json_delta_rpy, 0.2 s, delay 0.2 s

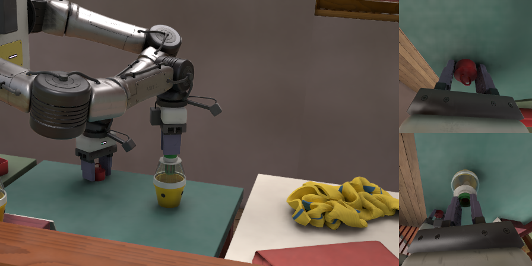R 521 -14 143, 0 0 -100, 43 -90 0, 21. L 304 70 17, 0 0 -100, -43 -90 0, 44. Base. Camera 866 -1263 616, -21 93 -32, 97 23 5

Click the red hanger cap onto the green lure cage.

{"right": {"grip": 0.29}, "left": {"grip": 0.41}}
